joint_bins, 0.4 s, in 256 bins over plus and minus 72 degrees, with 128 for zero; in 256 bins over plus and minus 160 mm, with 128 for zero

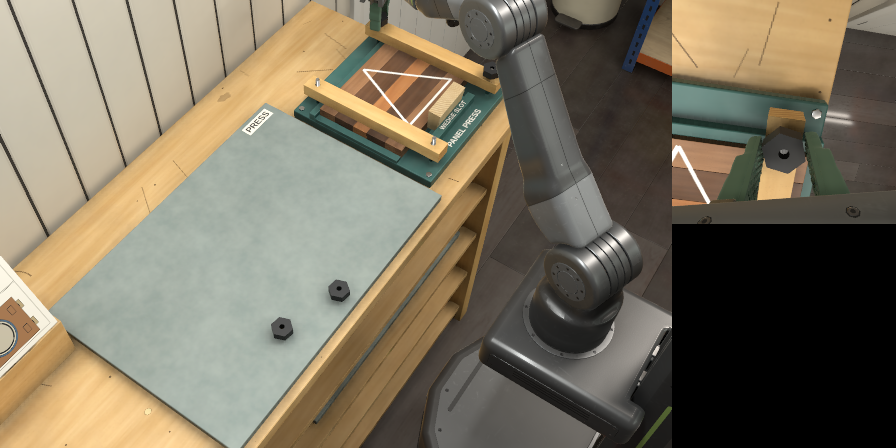R joints 18 48 42 0 90 -32, 659 -261 83, 0 0 -100, 24 -97 0, 35. Torso joints 305. Base. Camera -26 854 1175, 34 -48 -81, -82 -58 0

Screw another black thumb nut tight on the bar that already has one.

128 128 129 128 127 210 55 128 128 128 128
